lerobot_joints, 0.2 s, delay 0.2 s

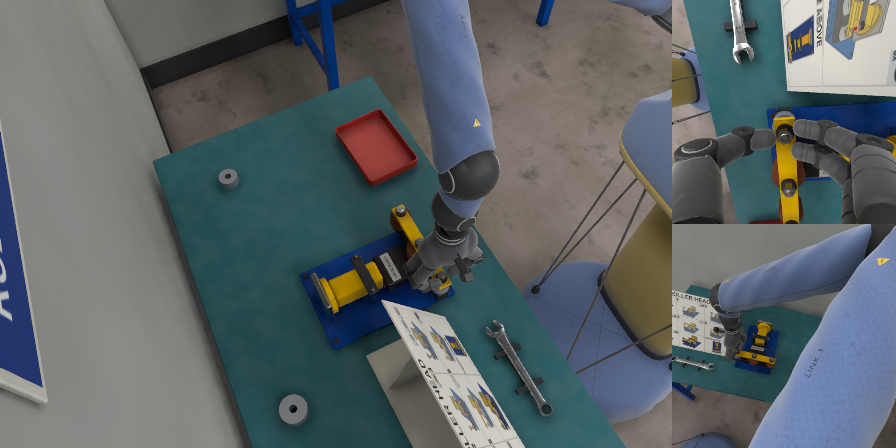R joints 120 19 -132 123 -50 9 -170, 614 -64 119, 0 0 -100, 100 -6 0, 18, tips 0 -21 159, 15 20 160, -15 20 160. Torso joints 751. Base. Camera 909 352 1182, -11 -50 -86, -93 35 -8
{"j1.pos": 120.2, "j2.pos": 19.1, "j3.pos": -132.2, "j4.pos": 122.7, "j5.pos": -49.5, "j6.pos": 8.7, "j7.pos": -170.3, "grip.pos": 12, "thumb_x.pos": 0.0, "thumb_y.pos": -20.7, "thumb_z.pos": 158.8, "index_x.pos": 15.2, "index_y.pos": 19.7, "index_z.pos": 160.2, "middle_x.pos": -15.2, "middle_y.pos": 19.5, "middle_z.pos": 160.3, "t1.pos": 750.5, "forward.pos": 0.0, "left.pos": 0.0, "turn_left.pos": 0.0}

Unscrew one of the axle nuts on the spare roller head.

{"j1.pos": 119.0, "j2.pos": 20.1, "j3.pos": -130.4, "j4.pos": 122.6, "j5.pos": -51.6, "j6.pos": 8.4, "j7.pos": -146.2, "grip.pos": 12, "thumb_x.pos": 0.0, "thumb_y.pos": -20.7, "thumb_z.pos": 158.9, "index_x.pos": 15.2, "index_y.pos": 19.6, "index_z.pos": 160.2, "middle_x.pos": -15.2, "middle_y.pos": 19.8, "middle_z.pos": 160.1, "t1.pos": 751.1, "forward.pos": 0.0, "left.pos": 0.1, "turn_left.pos": 0.0}
